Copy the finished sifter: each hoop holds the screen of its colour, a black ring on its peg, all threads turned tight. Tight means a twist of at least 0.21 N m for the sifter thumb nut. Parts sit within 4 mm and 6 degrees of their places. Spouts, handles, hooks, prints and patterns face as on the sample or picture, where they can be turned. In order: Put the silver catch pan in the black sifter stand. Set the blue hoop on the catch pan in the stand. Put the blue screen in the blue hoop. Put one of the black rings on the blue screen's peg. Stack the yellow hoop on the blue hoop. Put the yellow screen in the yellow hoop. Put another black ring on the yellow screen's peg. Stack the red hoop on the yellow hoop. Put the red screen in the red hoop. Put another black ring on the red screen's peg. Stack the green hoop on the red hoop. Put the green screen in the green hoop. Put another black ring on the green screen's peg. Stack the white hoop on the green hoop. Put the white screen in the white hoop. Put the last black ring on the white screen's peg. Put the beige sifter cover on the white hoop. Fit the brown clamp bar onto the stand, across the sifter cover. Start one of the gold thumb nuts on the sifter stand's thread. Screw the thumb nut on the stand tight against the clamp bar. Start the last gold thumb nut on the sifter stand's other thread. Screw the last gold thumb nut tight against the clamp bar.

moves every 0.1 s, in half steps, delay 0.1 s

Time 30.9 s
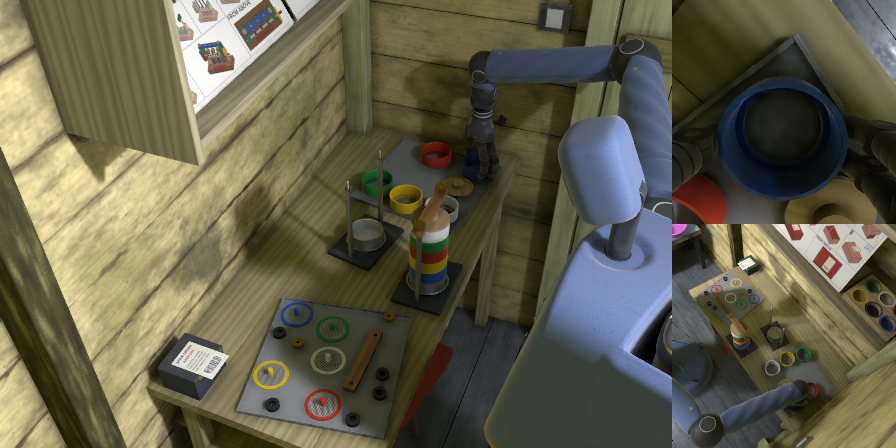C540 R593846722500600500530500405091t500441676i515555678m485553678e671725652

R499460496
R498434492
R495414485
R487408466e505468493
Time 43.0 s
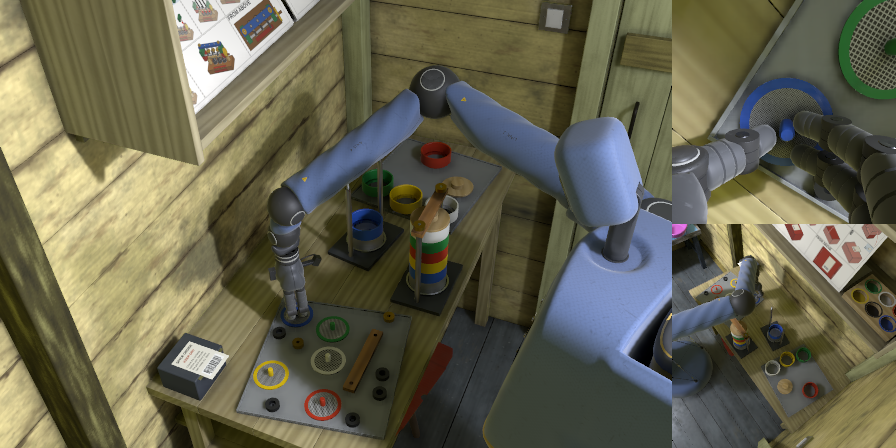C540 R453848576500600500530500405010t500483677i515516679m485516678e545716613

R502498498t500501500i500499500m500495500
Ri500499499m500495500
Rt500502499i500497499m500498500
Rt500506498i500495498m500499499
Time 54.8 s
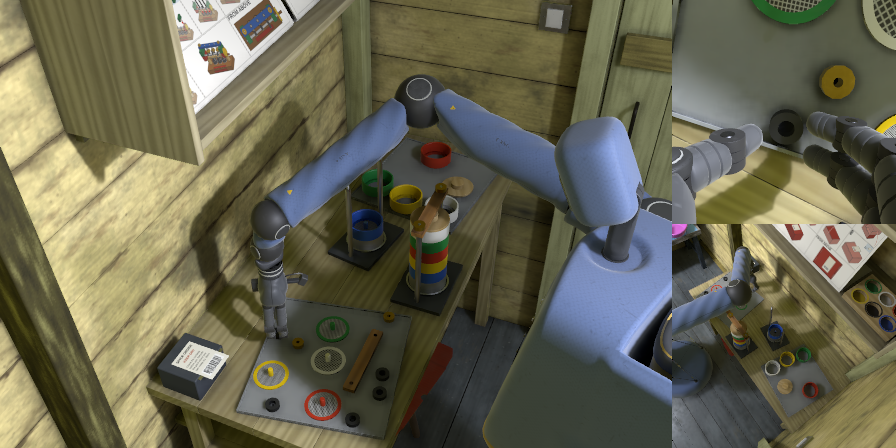C540 R444845561500600500504500400035t500470676i515528678m485528678e536715603

R502520498
R502516498
R500512498
R500508498t500505500i500495500m500495500
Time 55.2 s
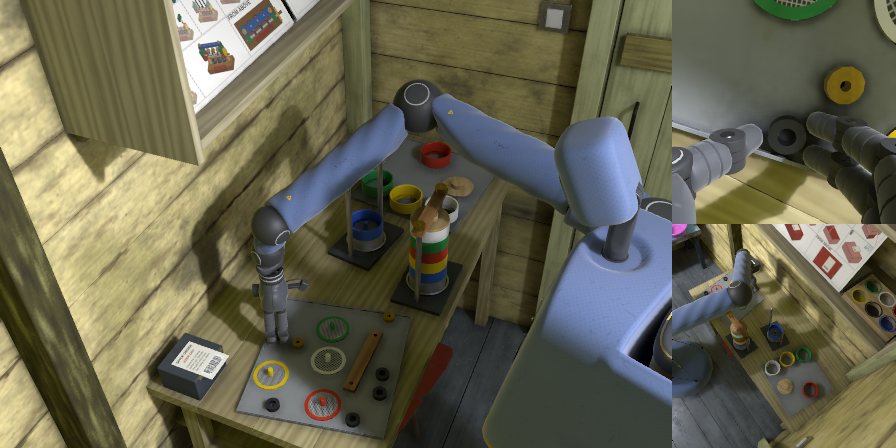C540 R444849561500600500504500400035t500470676i515528678m485528678e535718603

R500506498
hold
Rt500505500i500495500m500495500
Rt500505500i500495500
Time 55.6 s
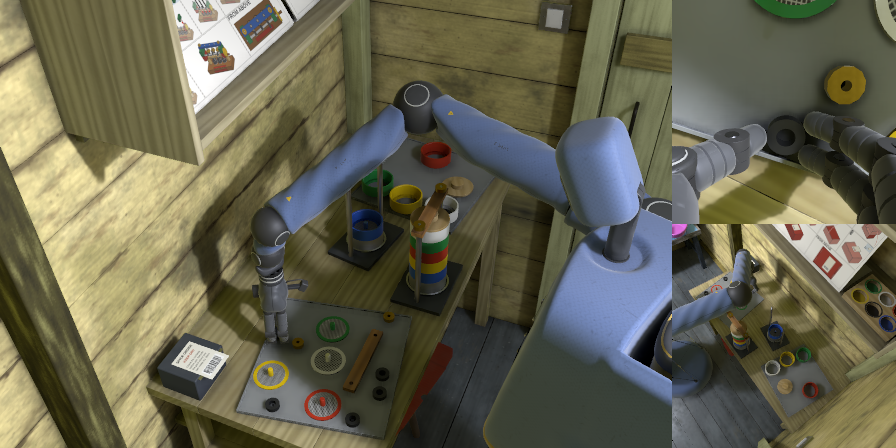C540 R444849561500600500504500400028t500474677i515526678m485523678e534719603

Rt500501500i500495500m500500501
Rt500499500i500495500m500501500
Ri500498500
Rt500504499i500498499m500497499
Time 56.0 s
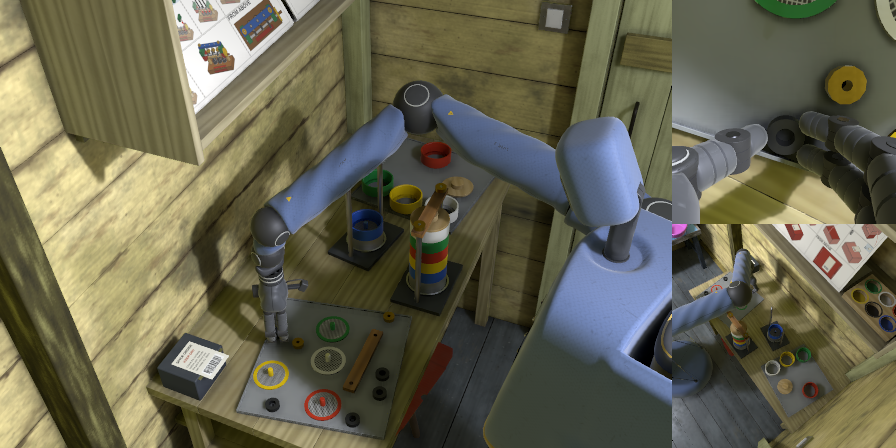C540 R444849561500600500504500400025t500474677i515521678m485523678e534719603

Rt500508498i500497499m500495499
R502506498
R501498496
R501482496e502488498
R502454502
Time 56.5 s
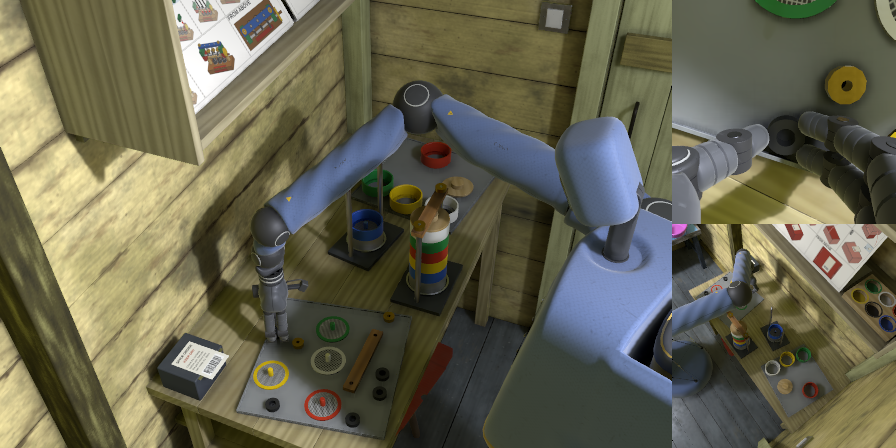C540 R444849561500600500504500400023t500476676i515521678m485522678e534719603

R508426509
R519414521500498498500
R526412540500494498500
R535414550500494500500e549444529
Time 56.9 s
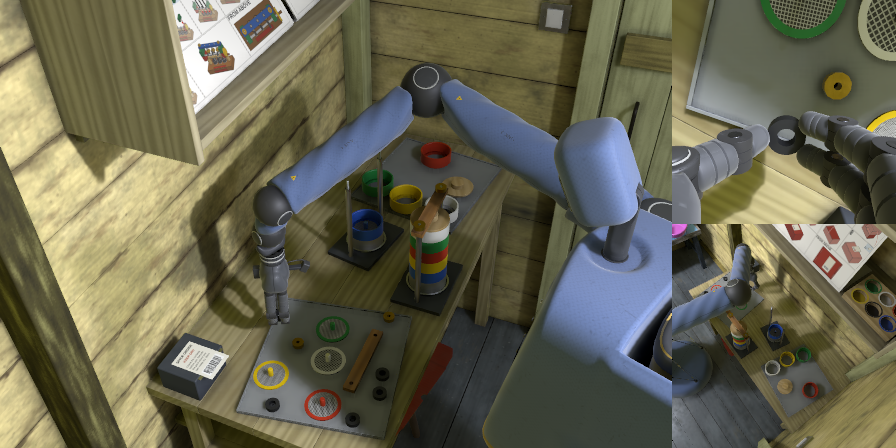C540 R447834564500600500506500400023t500476676i515521678m485522678e539709605

R538418558500494500500e555442530
R541422559500494498500e555450530
R541424561500494498500e555454528
R543424561500494498500e558452525
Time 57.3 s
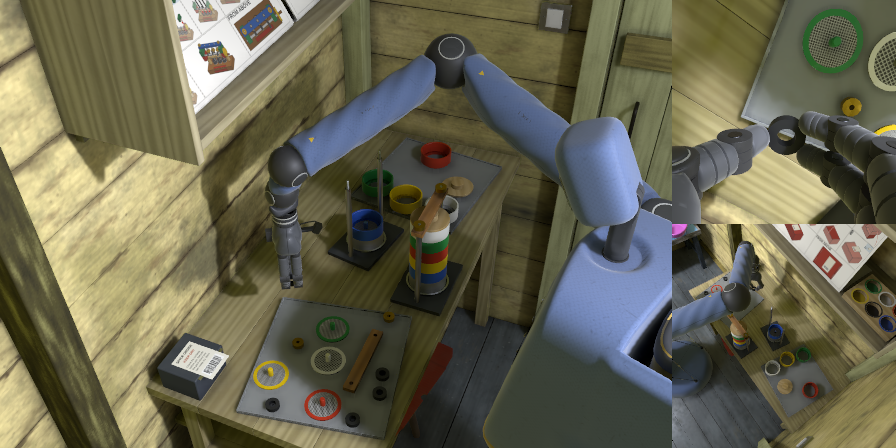C540 R456816578500600500510500401023t500476676i515521678m485522678e552696612

R543426561502494498500
R543424563502492500500
R541424561500492500500
R541426563500494498500
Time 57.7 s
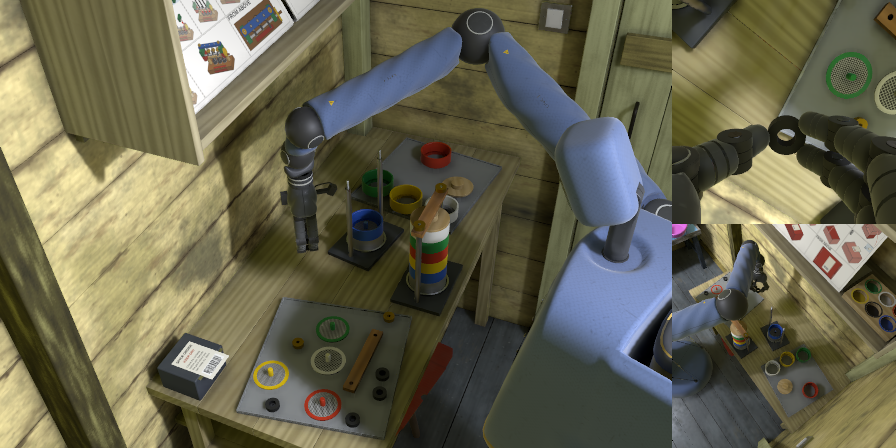C540 R466799592499600500516500401023t500476676i515521678m485522678e567685618

R543430563502494498500e553460510
R546432566502492498500t500505499i500496499m500494498e555460507
R549438570502492498500e557466511
R552446573502494500500e556474513
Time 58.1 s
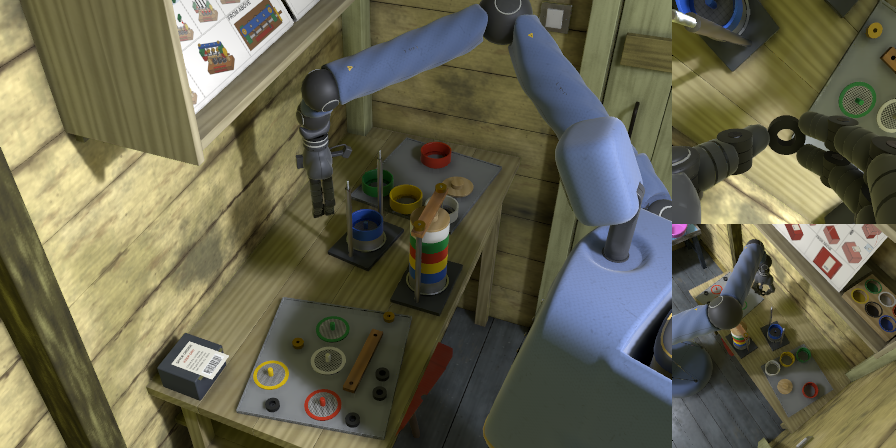C540 R476784607500600500521500402023t500476677i515521678m485522678e581676621

R552454577500494500500e556480515
R555464581500494498500
R558474582502494498500
R558488584502494500500
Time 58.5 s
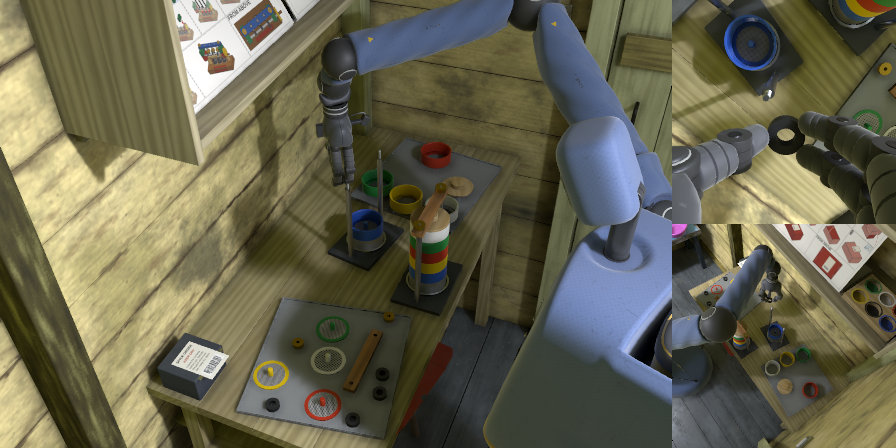C540 R488775625500600499526499403023t500476677i515521678m485522678e595670624

R558504584502496500500e548508523
R550528574502496498500e535518523
R540556555e522534528
R525580532e511546533
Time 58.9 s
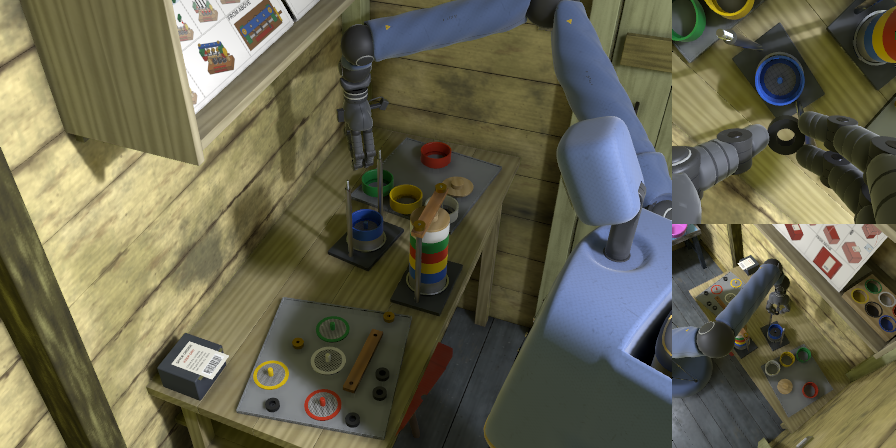C540 R500779643500600499530499404023t500476677i515521678m485522678e607672630

R510594510e496552531
R502600500e490556529
R499604496e487560527
R501600496e487558525
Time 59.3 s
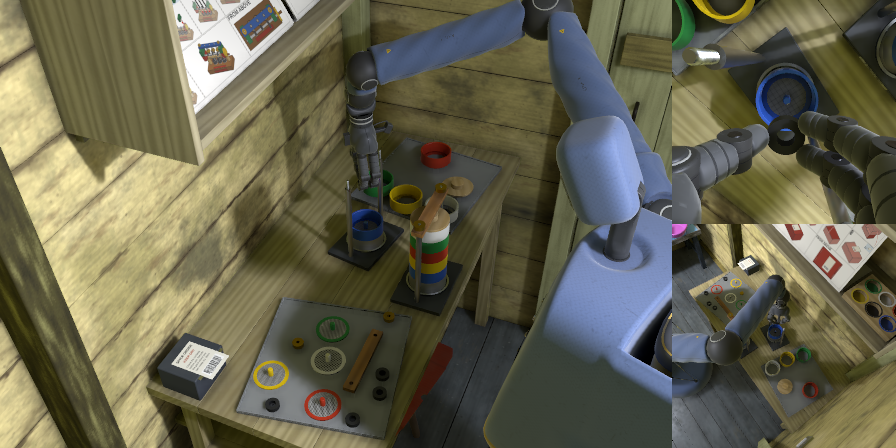C540 R502801646501600500529499404023t500476677i515521678m485522678e607682636

R501594496500500502500e486556523
R501580496e488554521
R501566496e495566526
R499548496e499564525
